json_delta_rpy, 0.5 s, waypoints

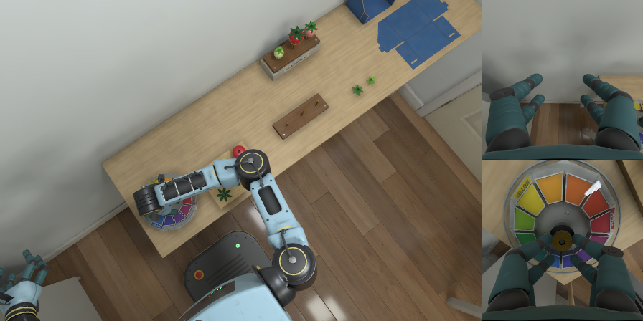R 423 -21 71, 0 0 -100, -68 -73 0, 26, tips 19 -21 131, 19 21 131, -19 20 131, -19 -21 131. L 471 329 323, 82 0 -58, 0 -100 0, 58, tips 19 37 131, 19 -37 131, -19 -37 131, -19 37 131. Base. Camera 226 -184 1213, 15 -12 -98, -59 -81 1

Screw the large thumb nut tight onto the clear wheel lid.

{"right": {"position": {"x": 5.2, "y": 3.7, "z": 0.0}, "rotation": {"roll": -0.1, "pitch": 0.1, "yaw": -23.1}, "grip": 0.07, "thumb": {"thumb_x": 0.0, "thumb_y": 15.0, "thumb_z": -5.7}, "index": {"index_x": 0.0, "index_y": -20.4, "index_z": -7.5}, "middle": {"middle_x": 0.0, "middle_y": -19.7, "middle_z": -7.7}, "ring": {"ring_x": 0.0, "ring_y": 18.8, "ring_z": -7.1}}, "left": {"position": {"x": -0.4, "y": -0.5, "z": 0.4}, "rotation": {"roll": 0.1, "pitch": 0.0, "yaw": 0.0}, "thumb": {"thumb_x": 0.0, "thumb_y": 0.2, "thumb_z": 0.0}, "index": {"index_x": 0.0, "index_y": 0.5, "index_z": 0.0}, "middle": {"middle_x": 0.0, "middle_y": -0.6, "middle_z": -0.7}, "ring": {"ring_x": 0.0, "ring_y": 0.6, "ring_z": -0.6}}, "base": {"forward": 0.0, "left": -0.4, "turn_left": 0.0}}
